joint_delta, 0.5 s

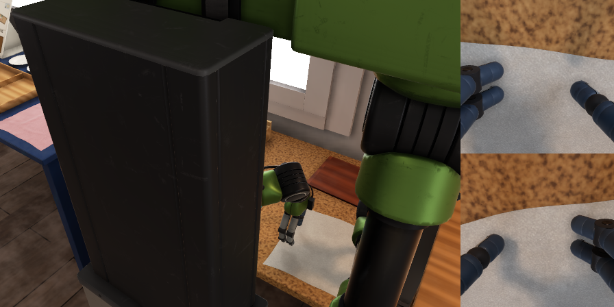R joints -11 -21 114 -11 -55 -162, 388 -179 33, -1 0 -100, -100 6 1, 57, tips 0 -38 146, 12 37 147, -12 37 147. L joints -41 -12 108 -29 -67 -132, 377 26 34, -1 0 -100, 100 4 -1, 58, tips 0 38 145, 12 -37 147, -12 -37 147. Torso joints 677. Base. Camera -347 -257 863, 66 45 -60, 56 -83 0

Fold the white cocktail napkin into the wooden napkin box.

R499503463494534510501t500500500i500500500m500500500 L501501465490532523501t500500500i500500500m500499500 B500500500
